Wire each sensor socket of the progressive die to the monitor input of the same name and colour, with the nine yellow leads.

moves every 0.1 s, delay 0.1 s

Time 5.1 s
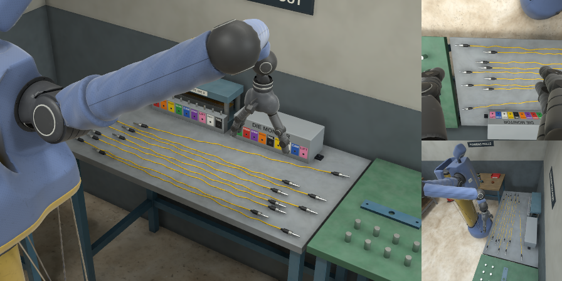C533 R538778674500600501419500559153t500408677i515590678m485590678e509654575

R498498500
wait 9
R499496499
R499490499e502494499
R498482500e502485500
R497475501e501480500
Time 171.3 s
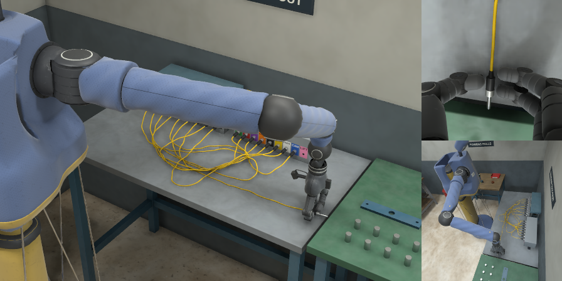C533 R586857678500600500545500589016t500479659i515516660m485517660e539713597

Rt500504500i500495500m500495500
Rt500504500i500495500m500500501
Rt500499500i500495500m500501500
Rt500507496i500495497m500494497
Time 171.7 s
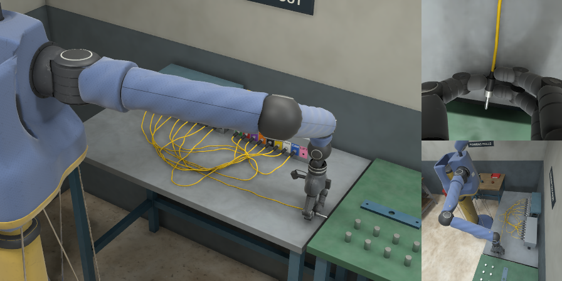C533 R586857678500600500545500589009t500482659i515512660m485513660e539713597

Rt500514492i500490494m500488494
R498498498t500520488i500486491m500483491
R498488498
R498477500
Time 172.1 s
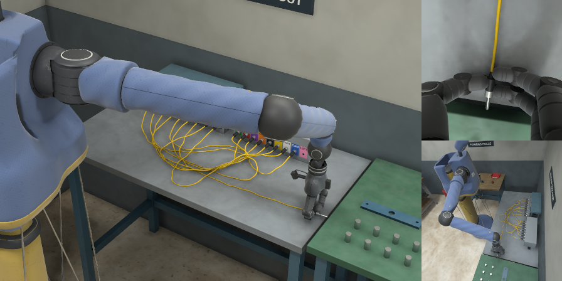C533 R586857678500600500545500589005t500484658i515510659m485512659e539713597

R498469504501498500500i500485492
R497467509502493501500t500518489
R496472522504485502500
R494481534507477503500
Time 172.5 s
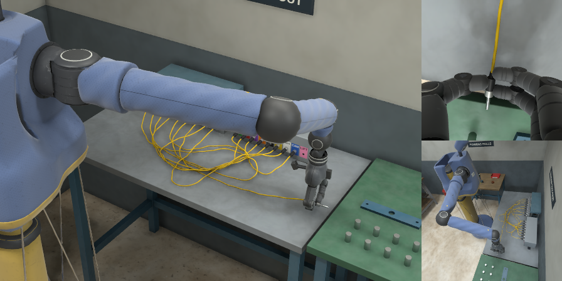C533 R586845680500600502541499591005t500484658i515510659m485512659e538712592

R494490542508471504500
R493496545509469505500
R492498548509468505500e512497537
R493498546509468504500
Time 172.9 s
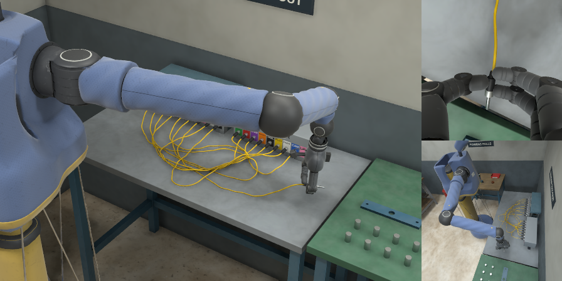C533 R583841698491599511501489599005t500484658i515510660m485512659e540712601

R493496552511463505500
R493498551510466505500
R493505546510468504500
R493508547510468504500
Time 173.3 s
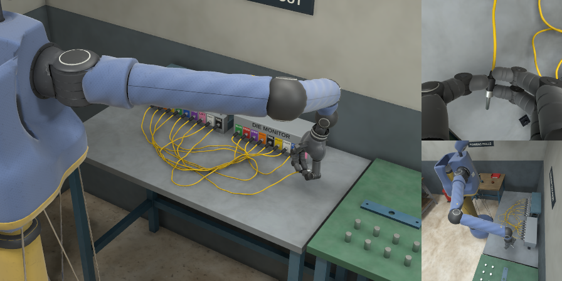C533 R581841718477596517455474586005t500484658i515510660m485512660e545710620

R493511543509471504500e503504567
R493513538508475503500
R496509524505483501500
R496504511503491501500
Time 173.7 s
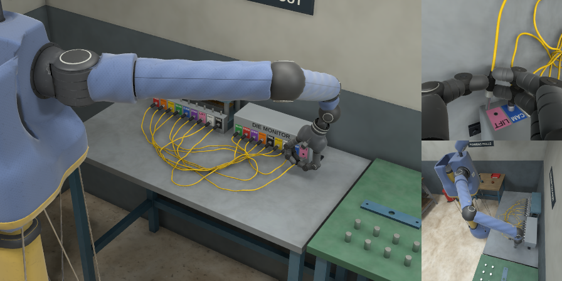C533 R578846738464592517426461554005t500484658i515510660m485512660e547712646

R498499503502497500500
hold
hold
hold
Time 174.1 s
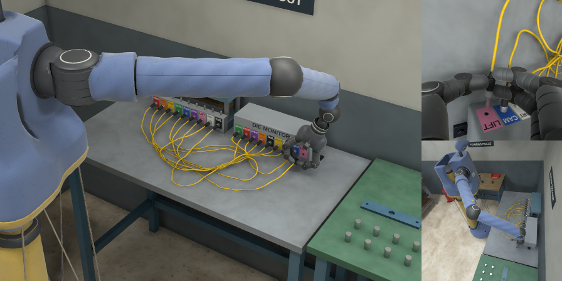C533 R577848741462591516421459546005t500484658i515510660m485512659e546713651

hold
hold
R498498499
R498498498
